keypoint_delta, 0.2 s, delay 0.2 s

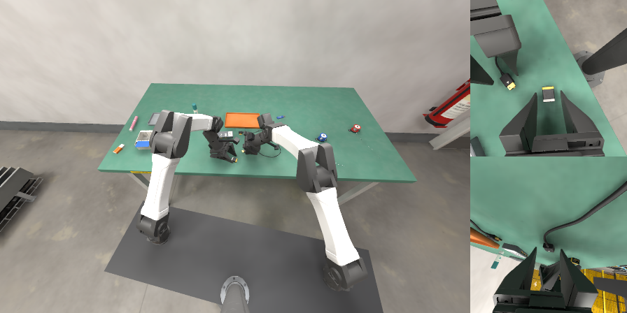R 67 677 516, -68 71 18, -8 18 -98, 44. L -9 675 459, 42 88 -20, -38 -3 -92, 44. Camera 1495, 0 82 57, 100 0 0

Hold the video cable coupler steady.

R500501500500500500500500500 L501505499499500500499500500
